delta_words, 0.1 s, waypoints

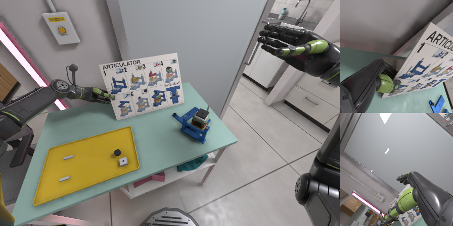R 257 108 353, -98 -10 16, 17 -12 98, 96, tips 15 -12 123, 21 106 124, 4 106 125, -13 107 122, -28 104 102. L -306 446 546, 89 44 9, 32 -49 -81, 0, tips 15 -41 124, 21 -55 124, 4 -55 125, -12 -55 122, -28 -54 110. Base. Camera 569, 0 73 69, 100 0 0

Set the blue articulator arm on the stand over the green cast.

R right 0 tipaway 0 L right 1 tipaway 0t501489495i500502499m500505498r500504498 B500501500
